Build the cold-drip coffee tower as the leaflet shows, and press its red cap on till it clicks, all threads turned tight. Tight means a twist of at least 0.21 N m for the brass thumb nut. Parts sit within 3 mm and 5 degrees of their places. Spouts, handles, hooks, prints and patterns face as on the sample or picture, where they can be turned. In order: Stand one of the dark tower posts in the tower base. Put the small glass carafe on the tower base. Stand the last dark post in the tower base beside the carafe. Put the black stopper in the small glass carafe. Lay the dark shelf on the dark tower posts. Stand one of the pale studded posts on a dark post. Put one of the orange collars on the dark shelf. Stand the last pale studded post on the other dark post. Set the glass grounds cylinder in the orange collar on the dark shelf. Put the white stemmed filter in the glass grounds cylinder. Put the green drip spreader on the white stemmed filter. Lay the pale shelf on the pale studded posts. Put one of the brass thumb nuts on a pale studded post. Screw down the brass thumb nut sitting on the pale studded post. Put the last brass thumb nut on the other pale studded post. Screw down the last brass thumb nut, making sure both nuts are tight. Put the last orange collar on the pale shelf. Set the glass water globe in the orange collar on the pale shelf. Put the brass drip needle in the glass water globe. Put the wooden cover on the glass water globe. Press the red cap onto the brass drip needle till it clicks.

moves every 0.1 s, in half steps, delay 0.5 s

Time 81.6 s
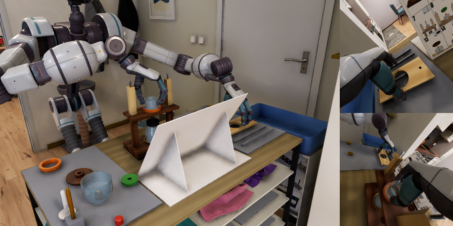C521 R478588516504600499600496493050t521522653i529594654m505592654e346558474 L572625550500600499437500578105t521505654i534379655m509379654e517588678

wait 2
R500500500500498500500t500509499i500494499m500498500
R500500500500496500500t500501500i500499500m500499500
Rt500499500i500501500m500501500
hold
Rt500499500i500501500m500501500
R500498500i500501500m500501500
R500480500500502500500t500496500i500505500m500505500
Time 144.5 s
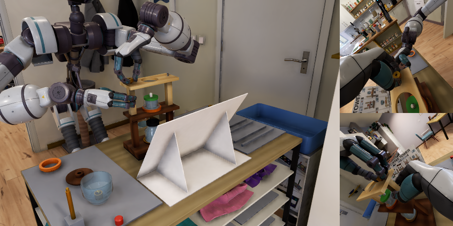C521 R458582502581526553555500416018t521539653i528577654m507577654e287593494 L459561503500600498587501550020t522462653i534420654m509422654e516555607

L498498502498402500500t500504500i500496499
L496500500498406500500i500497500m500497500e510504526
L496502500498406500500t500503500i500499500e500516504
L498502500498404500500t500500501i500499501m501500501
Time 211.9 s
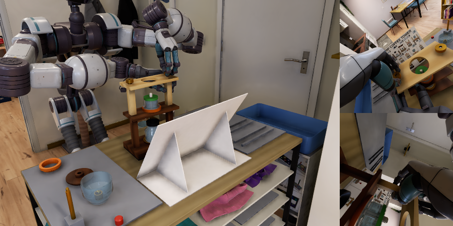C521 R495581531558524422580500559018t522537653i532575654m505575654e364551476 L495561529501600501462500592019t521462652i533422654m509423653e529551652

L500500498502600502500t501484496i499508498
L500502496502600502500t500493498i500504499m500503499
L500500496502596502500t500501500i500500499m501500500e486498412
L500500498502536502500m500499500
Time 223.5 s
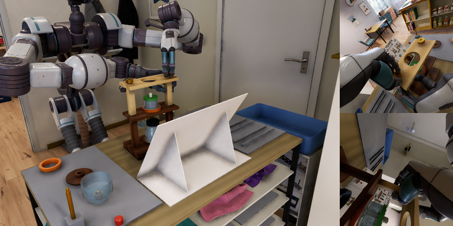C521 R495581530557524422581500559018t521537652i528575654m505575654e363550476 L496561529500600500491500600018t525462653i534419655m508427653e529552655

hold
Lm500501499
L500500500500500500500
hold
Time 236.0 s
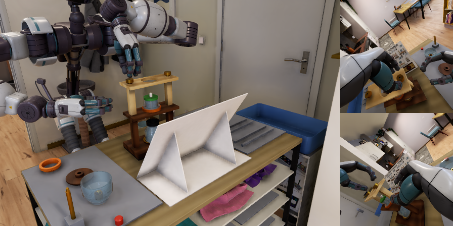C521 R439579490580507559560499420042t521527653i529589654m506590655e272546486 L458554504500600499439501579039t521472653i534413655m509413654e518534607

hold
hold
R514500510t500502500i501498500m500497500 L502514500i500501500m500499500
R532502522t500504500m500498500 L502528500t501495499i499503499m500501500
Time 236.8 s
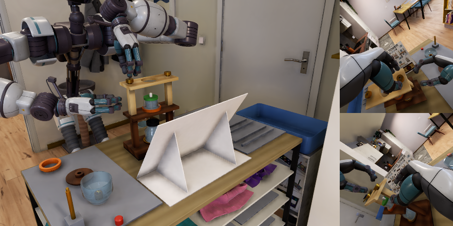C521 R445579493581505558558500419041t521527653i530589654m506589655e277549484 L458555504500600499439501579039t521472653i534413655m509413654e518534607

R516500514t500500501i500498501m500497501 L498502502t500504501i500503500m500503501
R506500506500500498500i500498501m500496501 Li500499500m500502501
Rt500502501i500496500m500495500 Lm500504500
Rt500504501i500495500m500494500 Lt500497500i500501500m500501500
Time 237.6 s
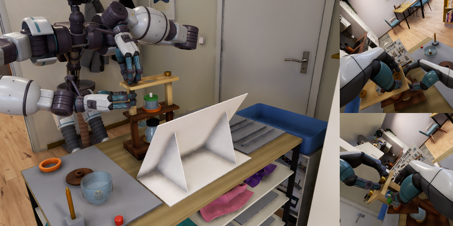C521 R458580502581505558558500419027t522534653i530581655m506581655e291550478 L459561504500600499439501579030t522469653i533418654m509420654e518539608

Rt502520493i499485495m500491497 Lt503472491i499513495m500512495
Rt504531488i499475492m501487495 Lt502475492i499512497
Rt504534485i499474490m501486494 L500500500500504500500t502475491i498512496
R500500500500494500500t504534486e500500500 L500500500500516500500
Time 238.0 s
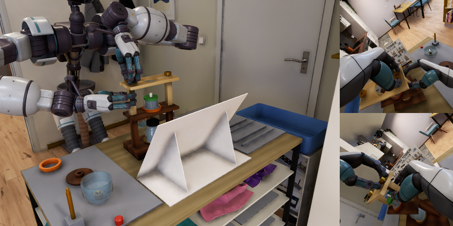C521 R458580502581505558558500419022t521538654i530579655m506581655e291550478 L459561504500600499439501579025t521466653i533419655m509421654e518539608

R502502500500490500500m500487495e498506500 L500500500500530500500t502476492
Re498510502 L502500500500538502500t502475492
L502498498500542502500t501472490i499514496m499512495
L500498498500542500500t500468488i498516495m499512495
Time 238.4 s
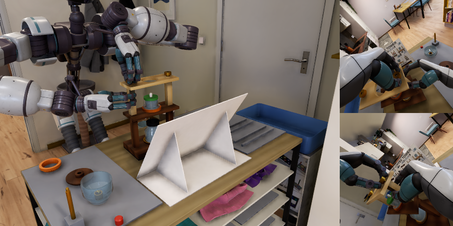C521 R458580502581505558558500419018t522540653i529578655m506579654e291549478 L459561504500600499440501580020t522462653i534421654m509422653e518539608

L498500498498538500500t499467487i498517495m499512495
L498500498498530502500t498467487i498518494
L500500498500520502500t497467487
L500500498500516500500e504498508
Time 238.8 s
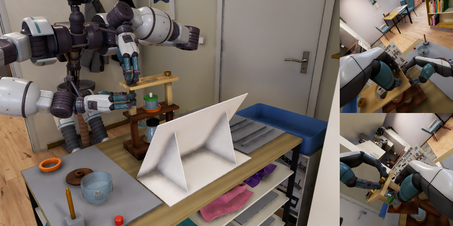C521 R458579502579505561561499421018t521540653i529578654m505578654e291551478 L459561504500600500461500592019t526462653i533421654m509424653e520540614

L498498498500514500500t495469488i497517494m500510495
R500502502 L498498498500514500500t494471489i497516495
L498498498500514502500t493473489m501509496
L500500498500514502500
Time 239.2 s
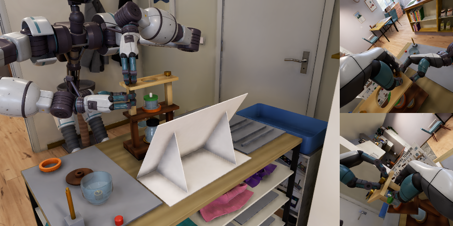C521 R458579502579505561561499421018t521540653i529578654m505578654e291551478 L459561504500600499481501598018t527461653i534420654m508425653e522543618

L498500498500514500500t492474490i498515495m501508496
L498498498500516500500
L498498498500516500500
R500500500500500500500 L500500500500498500500t491474490
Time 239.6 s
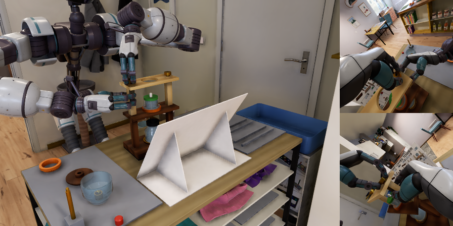C521 R458579502579505561561499421018t521540653i529577654m505578654e291551478 L459561504500600500491500600018t527461653i534420654m507425653e523543619

hold
hold
hold
hold
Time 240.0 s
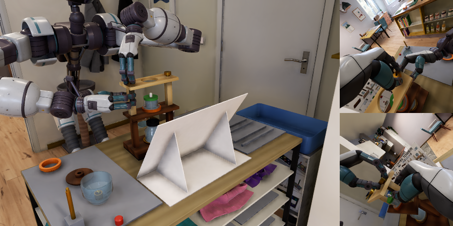C521 R458579502579505561561499421018t521540653i529577654m505578654e291551478 L459561504500600499499501600018t527461652i535420654m508425653e523544620

R500502502500498502500 L498500500500486500500t495480493i498512496m501507497
L498500500500474500500t497492498i499505499m500503499
R500504502 L498500498500480500500t501500500i500499500m499500500
Lt501500500m499500500
Lt501500500i500498500m500499500
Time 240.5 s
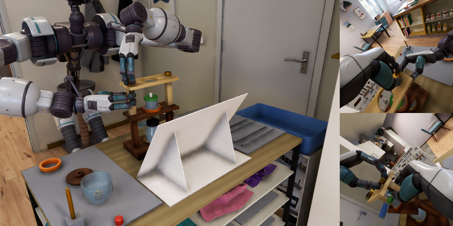C521 R458579502579505561561499421018t521540653i529577654m505578654e291551478 L459561504500600499496501600018t525461652i535420654m508425653e523544620

Lt501499499m501499500
Lt501501499i500497500m501497500
Lt500506499i500494500m501492500
L500500500t499509500i499493500m501488500
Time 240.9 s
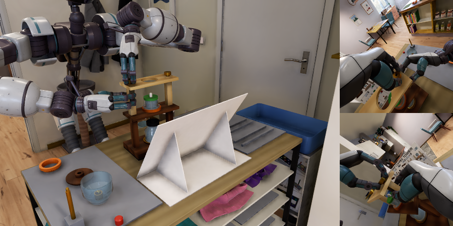C521 R458579502579505561561499421018t521540653i529577654m505578654e291551478 L459561504500600499483501599021t524464653i535420654m507424653e522543618

Lt498507501i499496500m501492501
R500502500t502524492i501484495m501492497 L502496500t498503501
R498502498t500506498i500496499m500498499 L500482500
R498500498t500499500i499500500m500501500 L504464504t499502500i500497500m500497500
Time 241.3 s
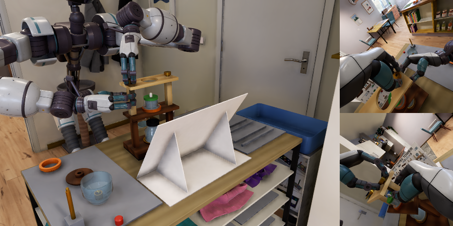C521 R458580502579505561561499421018t521540653i529577654m505578654e291551478 L459561504500600499484501599026t524465652i535417654m508421653e522543618

R498500498i499501500 L520450520t499506500i500494500m500494500
Rm500501500 L542448540t499509500i500491500m500491500e518472548
Rt500500499i500501500m500501500 L562456562e524478574
R496500498t500497500i500503500m500504500 L576466574e526488592
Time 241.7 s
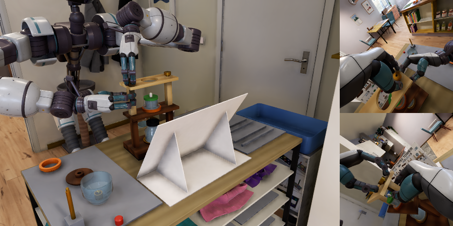C521 R458580502579505561561499421018t521539653i530578654m506578654e291551478 L459561504500600499484501599041t522473653i534412654m509412654e522543618

R482500486t500492500i500508500m500507500 L580474580
R466502474498498498500t500496500i501503500m500502500 L576480574
R456504470494496498500t500496500i501504500m500503500e456502518 L564482562502498500500
R454512470492494500500t500495500i501505500m500505500e464480512 L552486552
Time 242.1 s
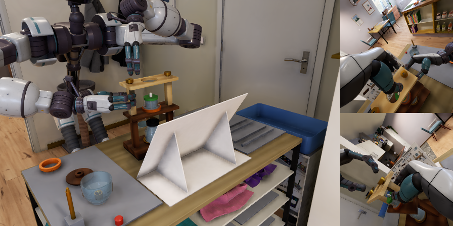C521 R458580502579505561562500421023t521537653i529580655m505580655e291551478 L467550511500600499484501599057t521481653i534403654m509403654e525537627

R456510472490492500500t500492500i500509500m500509500e474464508 L548488548
R460514476486486500500t500490500i500511500m500511500 L556488552
R466514482480482500500t500489500i500511500m501511500 L564484558
R468516486476478500500t500489500i500511500m501511500 L568486566
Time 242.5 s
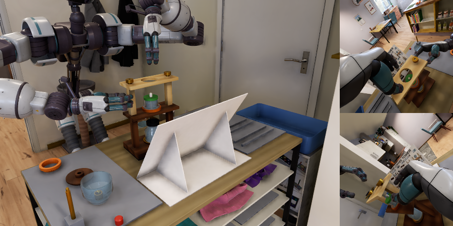C521 R452581498578506562562498422033t521531653i529585655m505585655e284552481 L482545527500600499483501599059t521482653i534402654m509402654e529538646

R466516486472476500500t500489500i500511500m500511500 L574484572500498500500e496494590
R464518484470474500500t500489500i500511500m500511500 L578482574
R462520484470474500500t500489500i500509500m500509500 L578482574
R462518484470474500500i500505500 L570484566
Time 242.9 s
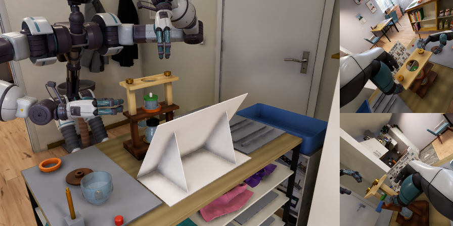C521 R443583493574511567568491427053t521522653i530596655m505595655e280546482 L492542536500600499483501599059t521482653i534402654m509402654e530537657

R462520486470474500500 L556488550
R464518486470474500500e506490498 L536492532
R464518486468474500500e500498500
R464520486470474500500e500502500 L504500502
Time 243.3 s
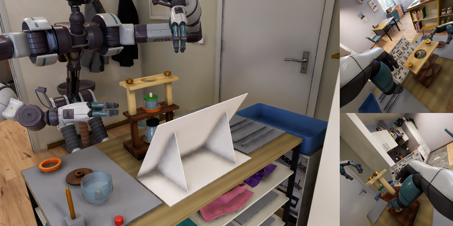C521 R435588489561527575580476444084t521507653i530611655m506611655e280536482 L510539553500600499482501598059t521482653i534402654m509402654e528537680

R464520486470474500500 L500500498
R464520488470474500500
R464518490470474500500
R466518492470474500500e500500500
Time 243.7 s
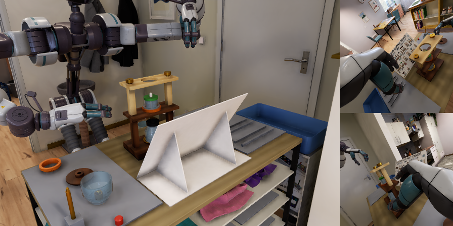C521 R426592487547544576588466466090t521503653i530613655m506613655e280534482 L518537561500600499482501598059t521482653i534402654m509402654e527537688

R466520490470474500500e500504500
R464522490470474500500
R464520490470474498500
R464520492470474498500
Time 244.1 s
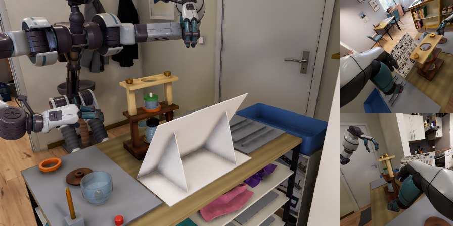C521 R418597484533560572592462490090t521503653i530613655m506613655e281532481 L518537561500600499482501598059t521482653i534402654m509402654e527537687

R464520492470476500500
R464520492470476502500
R464520492470474500500
R462522494470474500500
